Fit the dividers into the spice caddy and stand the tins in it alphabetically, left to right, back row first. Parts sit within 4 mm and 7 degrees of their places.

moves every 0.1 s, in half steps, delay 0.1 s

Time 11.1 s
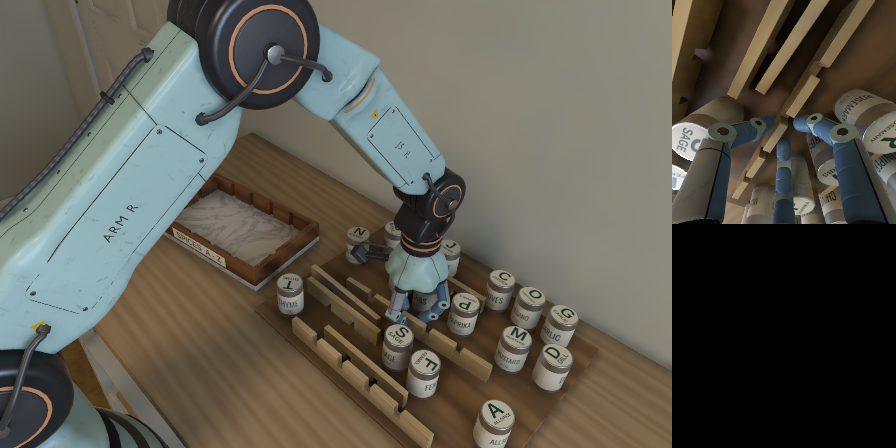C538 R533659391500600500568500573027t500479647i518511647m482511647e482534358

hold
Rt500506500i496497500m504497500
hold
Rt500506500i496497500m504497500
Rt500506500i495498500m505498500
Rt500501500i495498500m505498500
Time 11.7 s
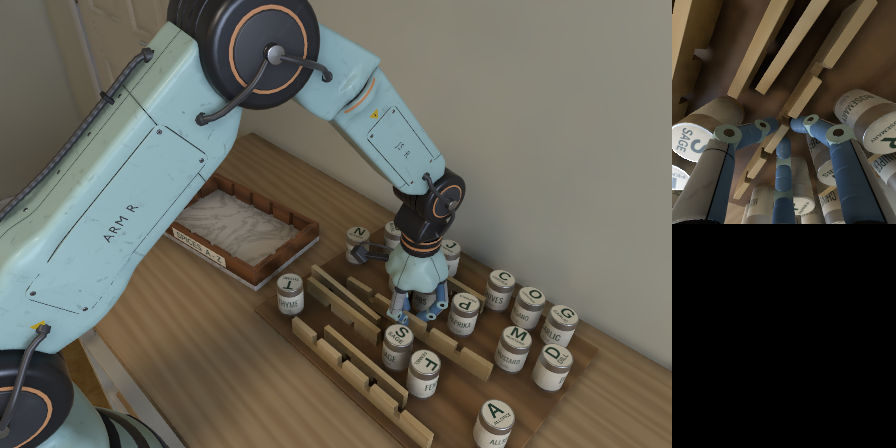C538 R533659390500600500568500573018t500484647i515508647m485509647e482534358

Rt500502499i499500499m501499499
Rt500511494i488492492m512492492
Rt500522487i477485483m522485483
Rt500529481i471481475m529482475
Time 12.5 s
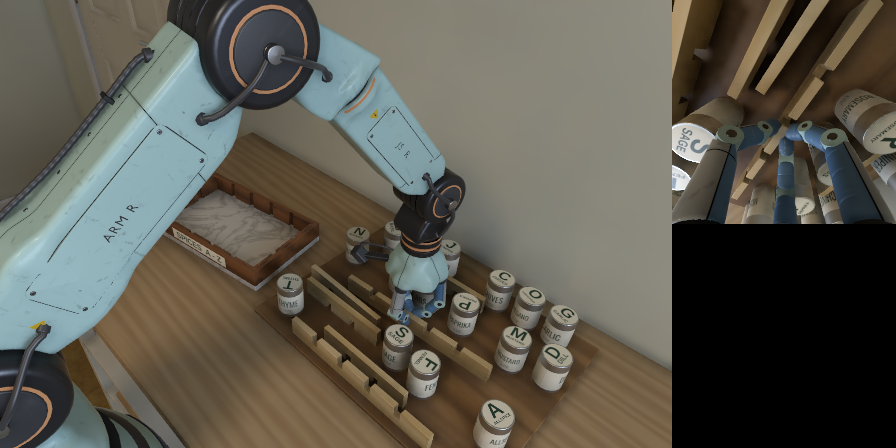C538 R533659391500600500568500573004t500487646i505507643m494507643e482534358

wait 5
R500494500
R500484500
R498470499
R498456499
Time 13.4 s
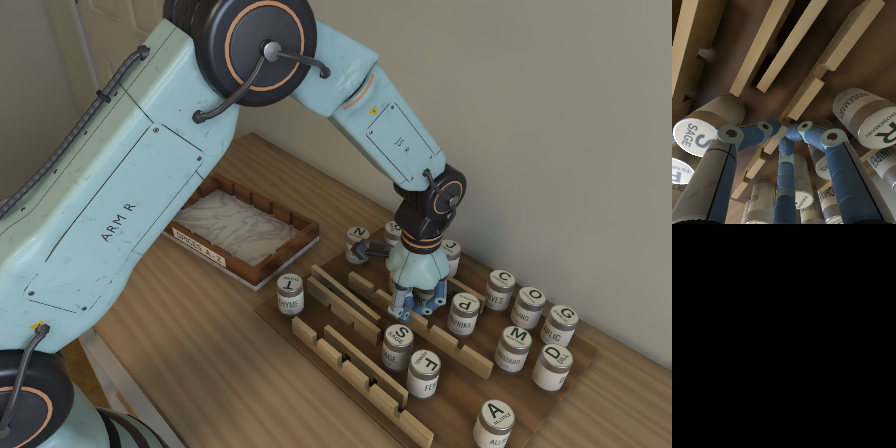C538 R533656391500600500568500573004t500487646i505507643m494507643e481533357

R496442502
R490430510
R473432527497500500500
R449448552496498502500
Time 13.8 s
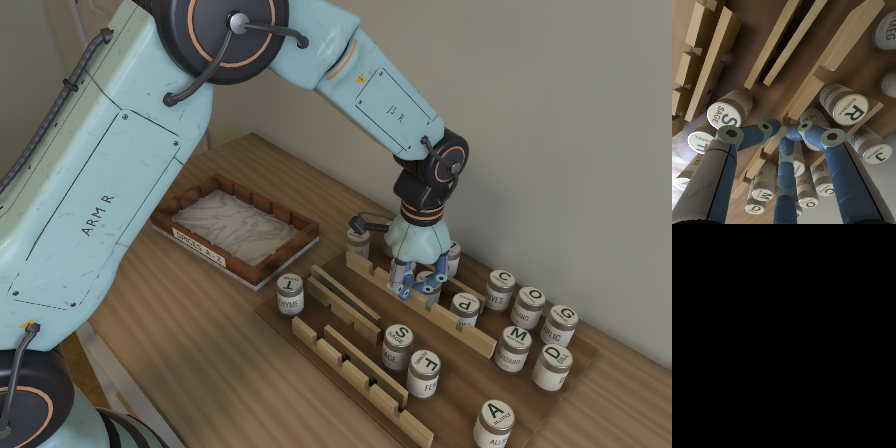C538 R532643392500600500568500573004t500487646i505507643m494507643e476527354

R432468569494498505500
R426486574495498506500
R424496576495498506500
R424500576494498508500
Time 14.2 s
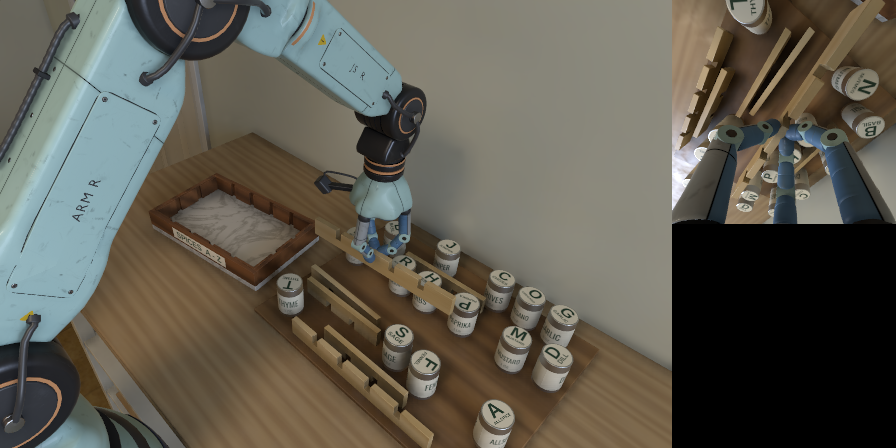C538 R517637407497600496567505574004t500487646i505507643m494507643e468524359

R423502578494496508500
R424502576495498506500
R424500576495498506500
R424500576495498506500
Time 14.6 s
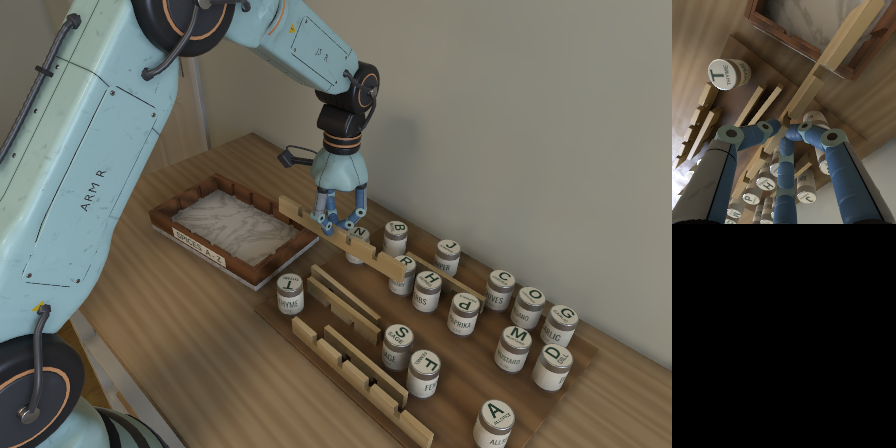C538 R500637424492599491565512575004t500487646i505507643m494507643e463527369

R424500576495498506500
R426500574495496506500
R423500575494496508500
R422500576494498508500
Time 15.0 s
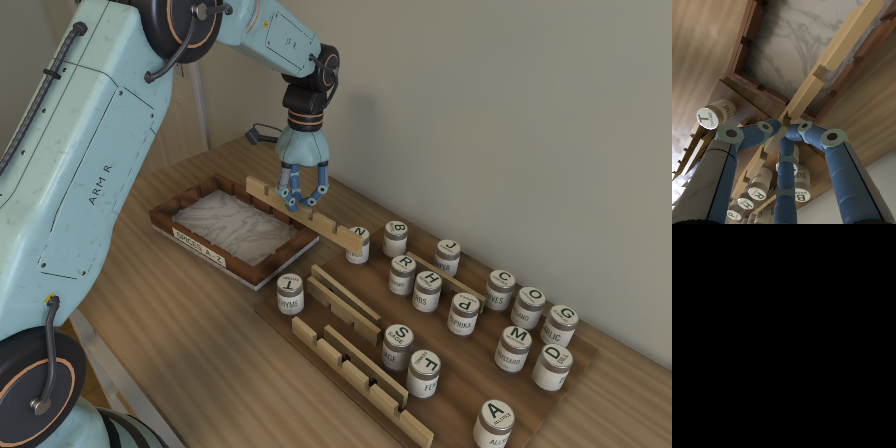C538 R483637440488598486563518576004t500487646i505507643m494507643e458533379

R424502576495498506500
R426506574495498506500
R428512571495498506500
R437520563496498505500
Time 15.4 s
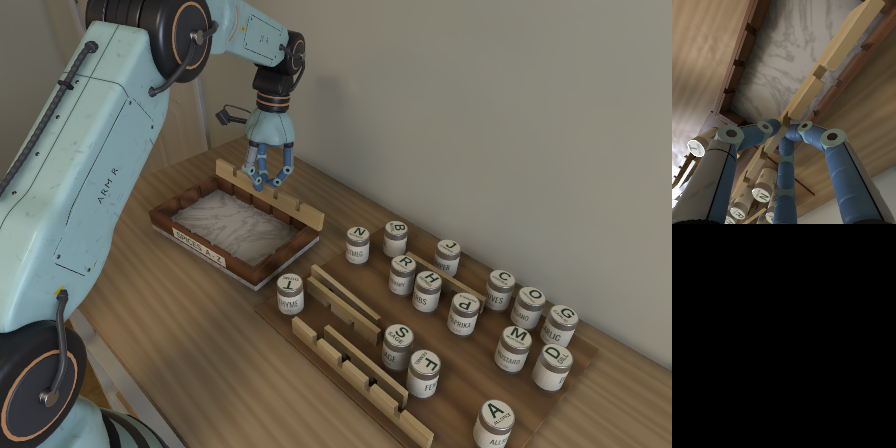C538 R465638459483597481560526576004t500487646i505507643m494507643e451546394

R448526551499498504500
R463532537500500503500
R479530522
R490526510
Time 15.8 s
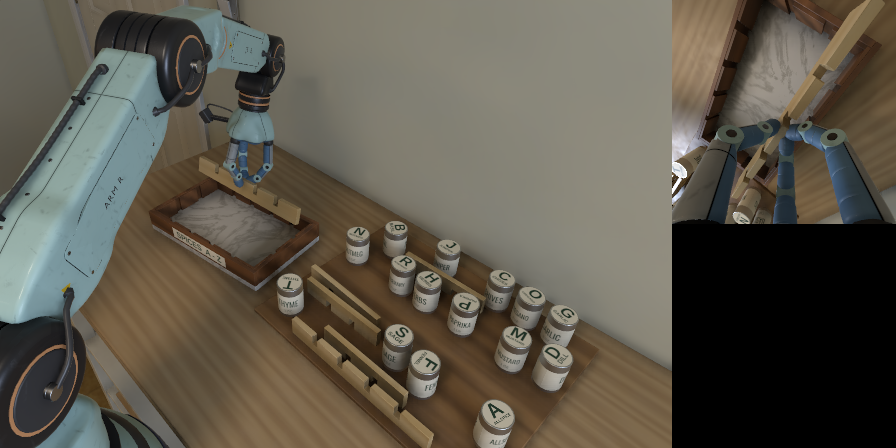C538 R456645468482596479559528576004t500487646i505507643m494507643e447556400

R498518503
hold
R500500500
hold
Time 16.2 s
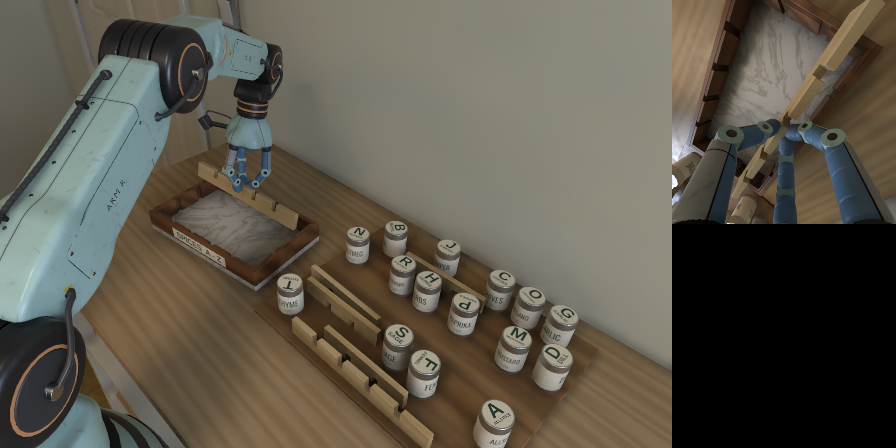C538 R456647468481596480559527576004t500487646i505507643m494507643e447558401

hold
R500494483498496503500
R498492466495494504500
R495496474496496502500
R494504488
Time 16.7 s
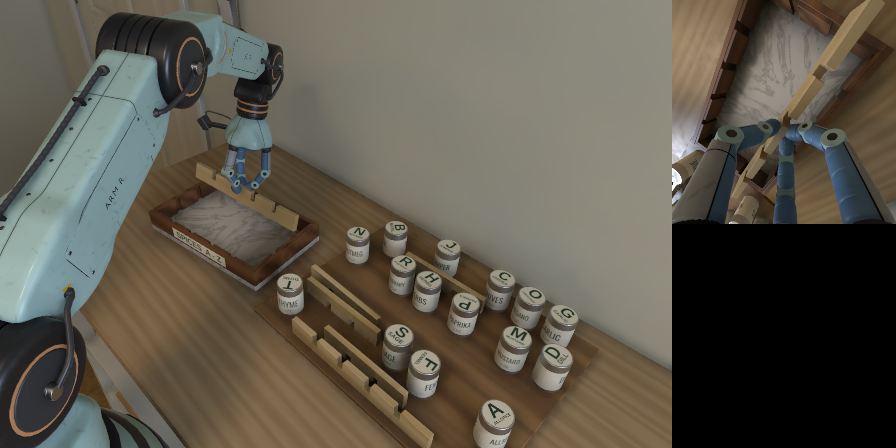C538 R455646465480596478557529577004t500487646i505507643m494507643e448555400

R497510498
R499510502499500502500
R500510500
R502508501502500501500
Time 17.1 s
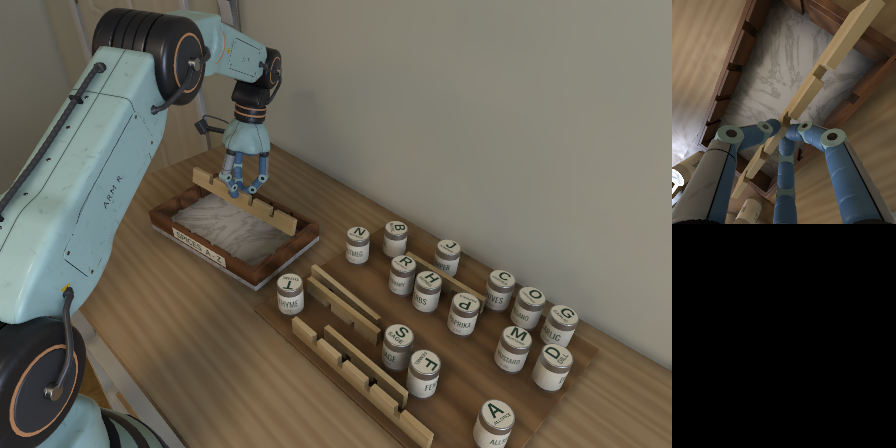C538 R455648463480595477556531577004t500487646i505507643m494507643e447555399

R502504501
R502502501500498500500
R502502501
R502502501500498500500
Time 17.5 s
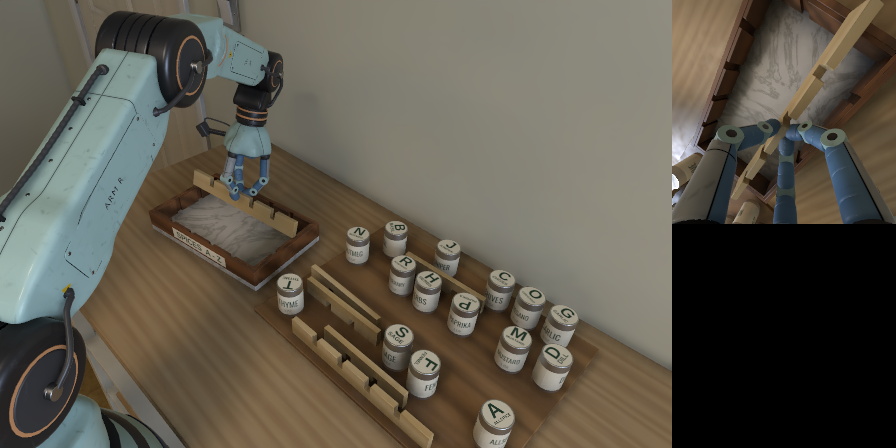C538 R455649463480595477556531577004t500487646i505507643m495507643e448555400

R501504498
R502504497498500499500
R501504498498500496500
R500506500498500496500
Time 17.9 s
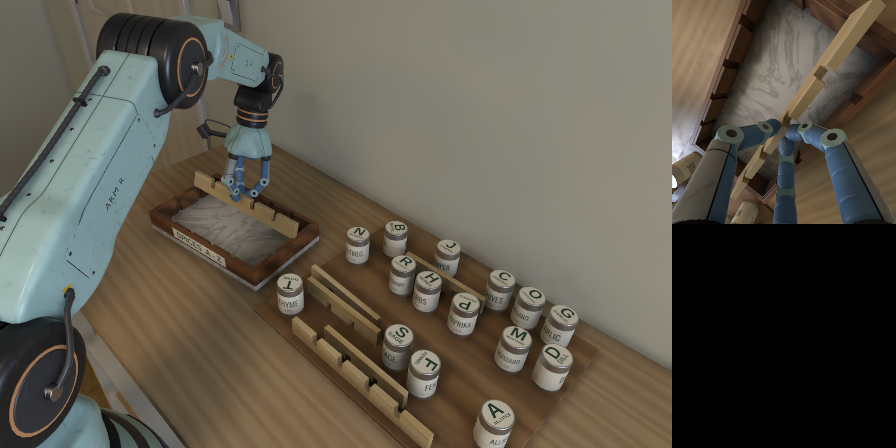C538 R455650463480595477555531578004t500487646i505507643m494507643e448556400

hold
R500504500498502499500
R502502501
R502502504498502499500
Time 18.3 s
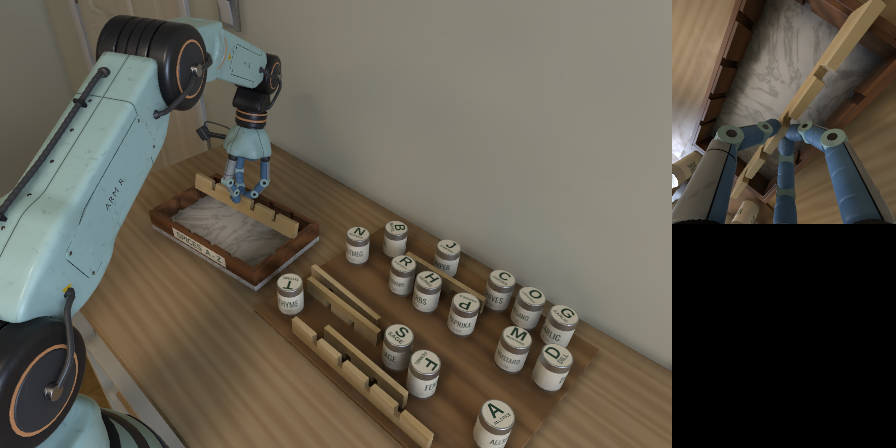C538 R455650463482595475556531577004t500487646i505507643m495507643e447557401

R504502505
R502502504501504498500
R497500500512502491500
R495502496522500484500
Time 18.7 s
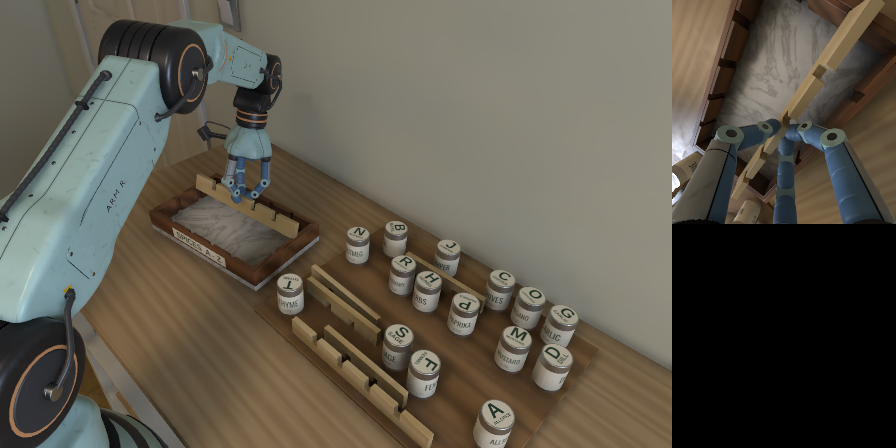C538 R455651463482595475558531576004t500487646i505507643m495507643e447558401

R490504493527498480500
R492504491524498481500
R493506492518498486500
R496508495512500491500
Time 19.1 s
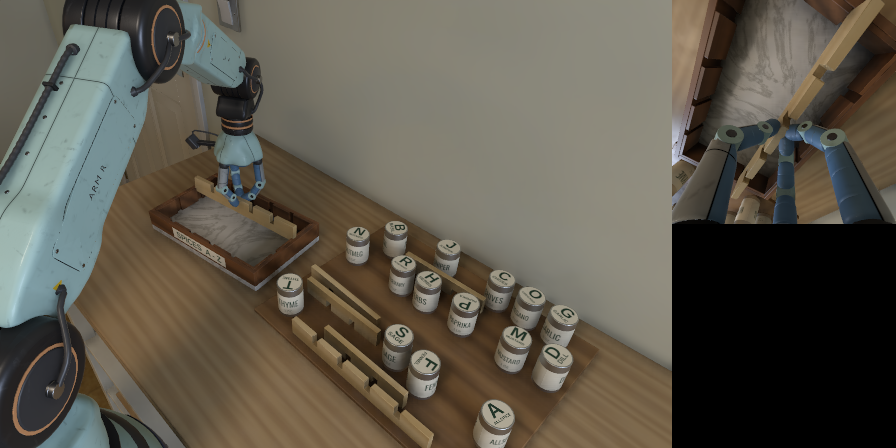C538 R454652462495600491560510580004t500487646i505507643m495507643e443544394

hold
hold
hold
R500506500
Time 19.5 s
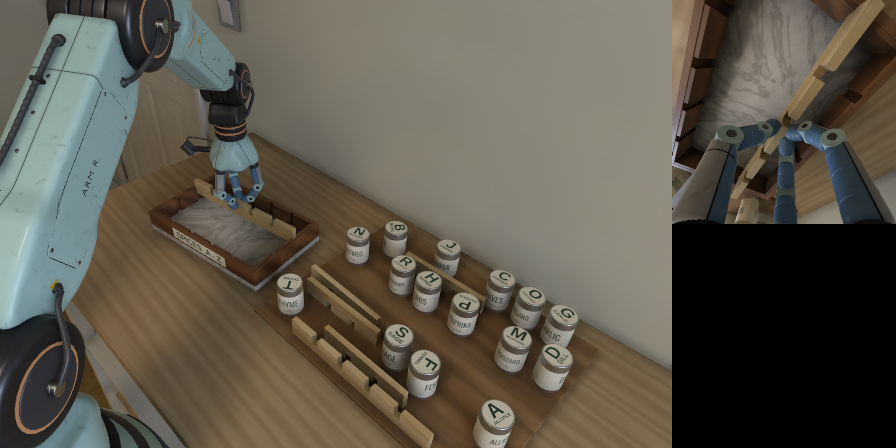C538 R454653462499600497560503580004t500487646i505507643m495507643e442541393

R500512500
R500514500
R500512500
R500512500
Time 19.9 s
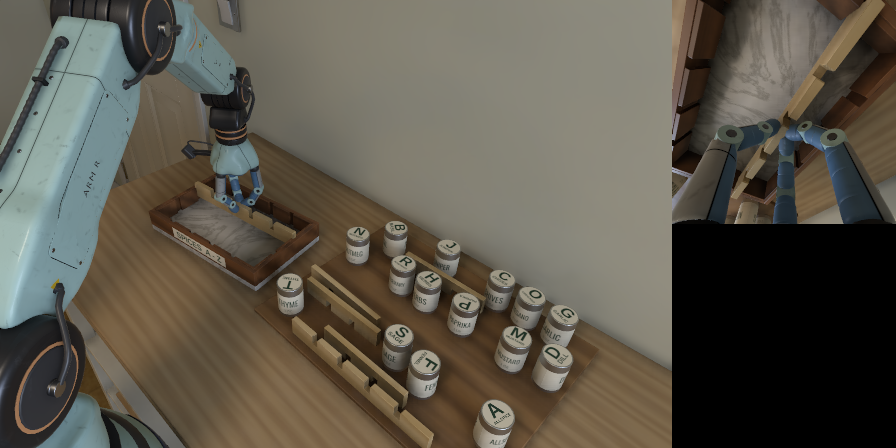C538 R454655462499600496560503580004t500487646i505507643m495507643e442542393

R500512500
R500508500
R500504500
R500502500
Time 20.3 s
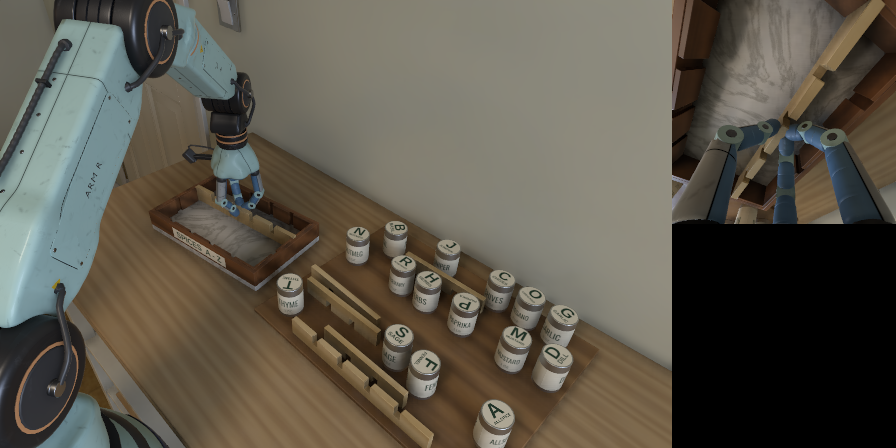C538 R454657462499600496560503580004t500487646i505507643m495507643e442544394

hold
hold
Rt500520489i482487486m518487486
Rt500507497i494495496m507495496
Rt500499500i501500500m499500500
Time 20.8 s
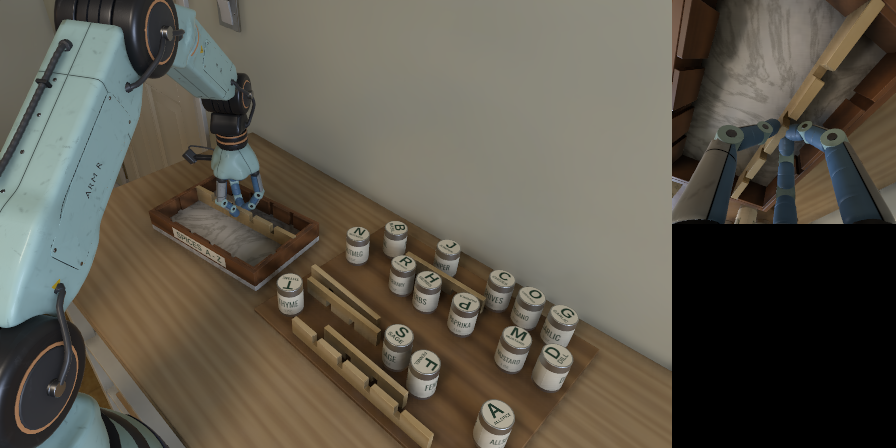C538 R454658462499600496560503580004t500487646i505507643m494507643e442544394

Rt500497500i503501500m497501500
Rt500496499i504502500m496502500
Rt500494499i507502501m493502501
Ri510502503m491502503
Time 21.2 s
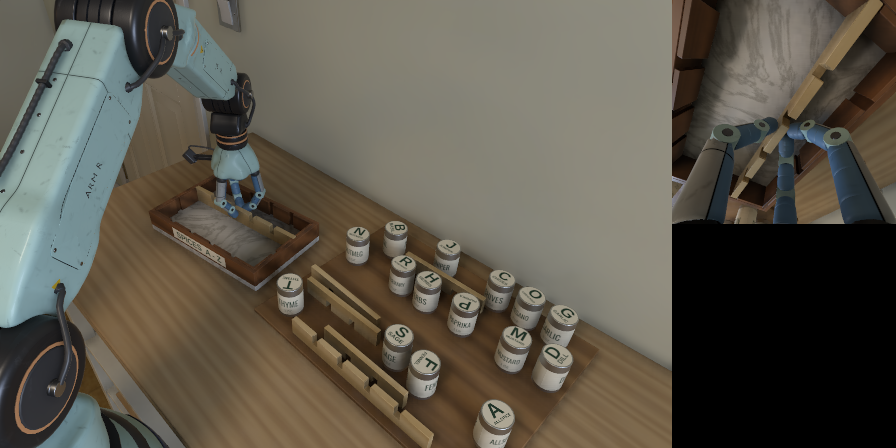C538 R454657462499600496560503580011t500483646i508509643m491508643e442544394

Rt500497501
Ri506501502m495501502
Rm497501501
hold
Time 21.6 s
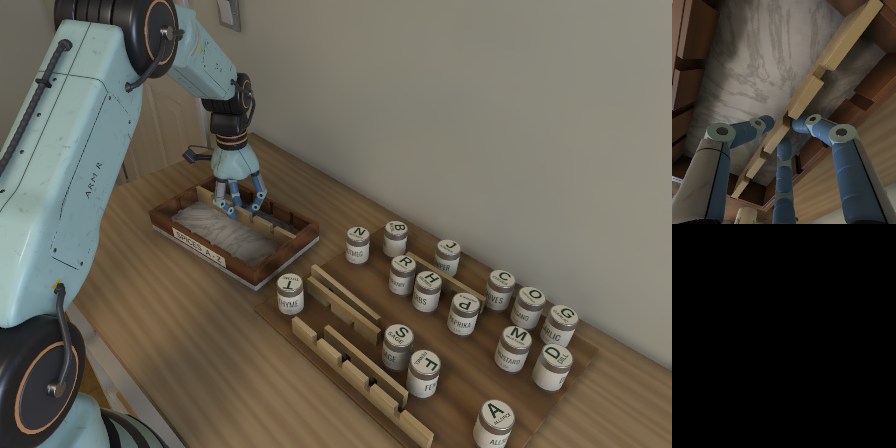C538 R454657462499600496560503580025t500479647i517510646m483510646e442544394

R500490500
R500478500
R498462499
R500452497500502500500
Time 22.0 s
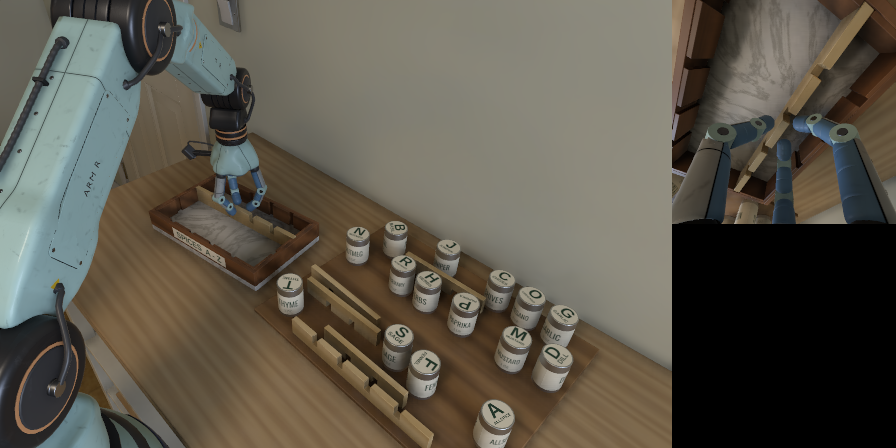C538 R454654462499600496560503580026t500479647i518510646m482511646e442543394

R505444489500516500500
R514444478501534498500
R525458456500550497500
R533476438498562499500
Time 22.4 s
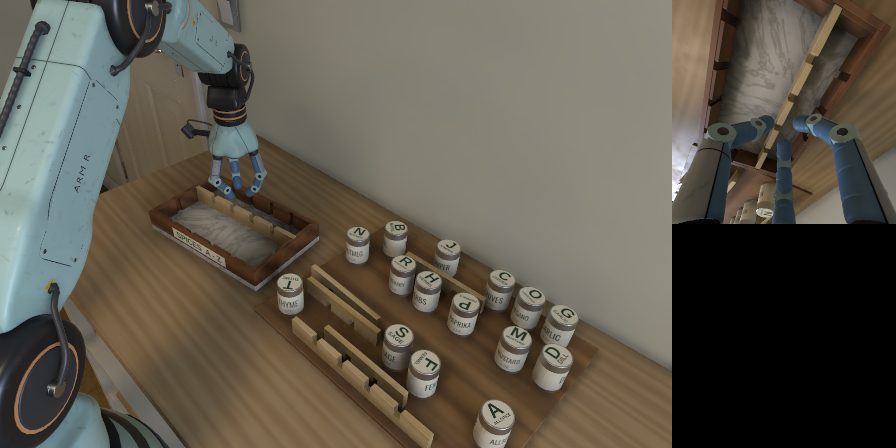C538 R456642458500600497573502568026t500479647i518510646m482511646e442535388

R539488430500570500500
R539496430501570498500
R539498430500568497500
R540500428498570499500
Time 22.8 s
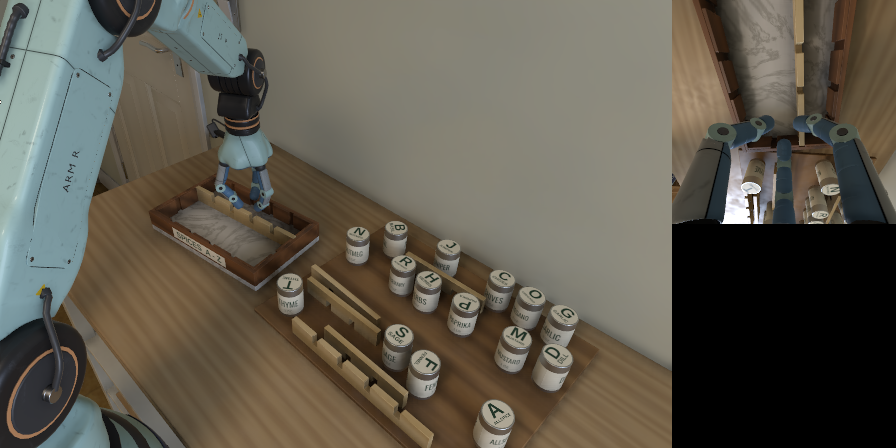C538 R464640443499600498597501522026t500479647i518510646m482511646e445527378

R539500430498568499500
R540500428498568499500
R538500428500568497500
R538500428500568497500
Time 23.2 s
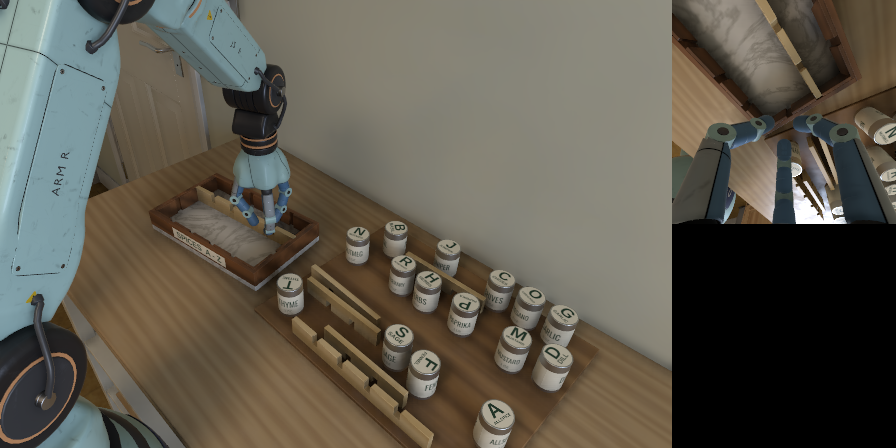C538 R473640427499600498596500471026t500479647i518510646m482511646e448521369

R540500428501570498500
R540500428500570500500
R539500427498570499500
R539500430498568499500
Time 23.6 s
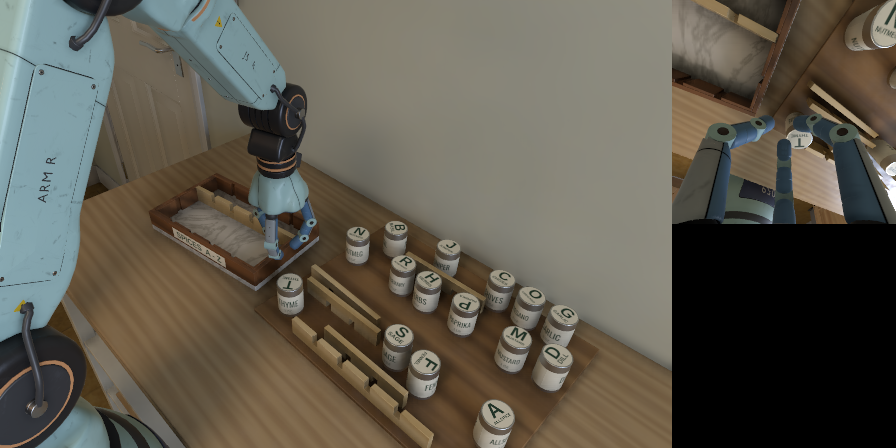C538 R482640409499600499562500422026t500479647i518510646m482511646e450515357

R538500431498568499500
R539500430500568497500
R539500430501568498500
R538500428500568500500
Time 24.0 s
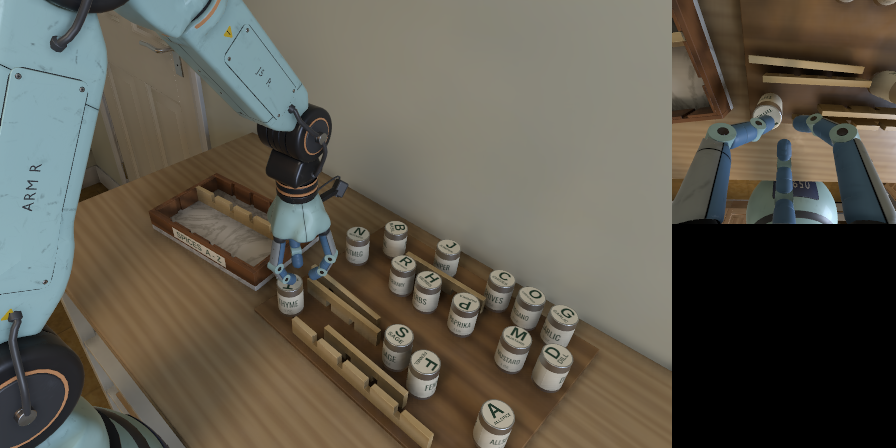C538 R489640395499600499521499402026t500479647i518510646m482511646e452513352

R538500428498568499500
R540502428498570499500
R540504428500568500500
R539506430500566500500
